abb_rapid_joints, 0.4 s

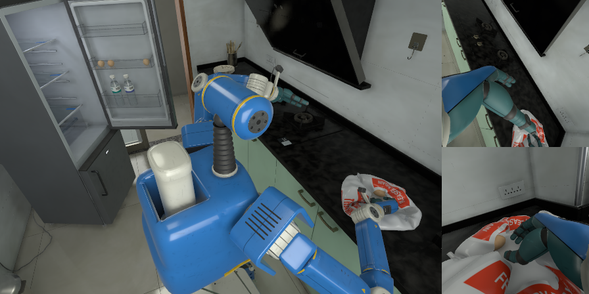R joints 30 50 -41 106 3 -46 127, 677 -165 35, 57 63 -53, 77 -63 8, 29, tips 15 25 125, 21 69 126, 4 69 125. L joints 95 88 -46 138 -100 86 -9, 483 146 409, 68 -64 -36, -49 -76 43, 96, tips 15 12 123, 21 -106 124, 4 -106 125. Torso joints 507. Base. Camera -212 -550 885, 34 74 -58, 88 -46 -6
T_ROB_R: MoveAbsJ [30.4,50.3,-40.9,105.8,3.0,-46.0,126.9], vmax, fine, tool0;
T_ROB_R: g_MoveTo 28.9;
T_ROB_R: Set_thumb [15.0,25.0,124.6];
T_ROB_R: Set_index [21.1,68.9,125.5];
T_ROB_R: Set_middle [4.2,68.9,125.4];
T_ROB_L: MoveAbsJ [95.0,87.6,-45.9,137.7,-100.2,85.7,-8.8], vmax, fine, tool0;
T_ROB_L: g_MoveTo 96.0;
T_ROB_L: Set_thumb [15.1,11.9,123.1];
T_ROB_L: Set_index [21.2,-105.6,124.3];
T_ROB_L: Set_middle [4.1,-106.1,125.3];
Set_torso [507.1];
Set_base [0.0,0.0,0.0];

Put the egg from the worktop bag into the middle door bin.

T_ROB_R: MoveAbsJ [33.8,48.0,-42.9,101.5,3.2,-45.4,127.1], vmax, fine, tool0;
T_ROB_R: g_MoveTo 42.6;
T_ROB_R: Set_thumb [14.9,17.3,124.5];
T_ROB_R: Set_index [21.1,75.7,125.5];
T_ROB_R: Set_middle [4.2,76.1,125.4];
T_ROB_L: MoveAbsJ [95.1,87.6,-45.8,137.6,-100.1,85.7,-8.8], vmax, fine, tool0;
